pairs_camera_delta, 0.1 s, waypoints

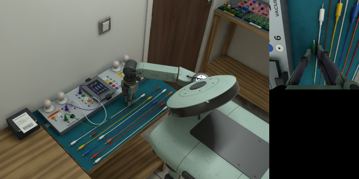R -33 65 1679, -4 71 70, 74 49 -45, 18. Base. Camera 2112, 5 -71 -70

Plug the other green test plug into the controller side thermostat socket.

position x=+0 y=+2 z=+2 rotation rx=+0.1 ry=+0.0 rz=+0.0 | base forward=+0 left=+0 turn_left=+0.0
